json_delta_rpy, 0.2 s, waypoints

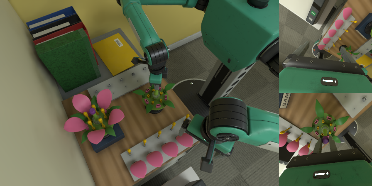R 512 3 1017, -8 5 -100, -63 -77 1, 24. L 575 319 1159, 0 -1 -100, 42 -91 0, 110. Base. Camera 799 349 1716, -24 -43 -87, -87 50 -1

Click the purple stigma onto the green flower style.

{"right": {"position": {"x": 0.9, "y": -0.5, "z": 0.1}, "grip": 0.35}, "left": {"position": {"x": 0.3, "y": -0.2, "z": -0.4}, "rotation": {"roll": 0.1, "pitch": 0.0, "yaw": 0.0}}, "base": {"forward": -0.1, "left": 0.0, "turn_left": 0.0}}
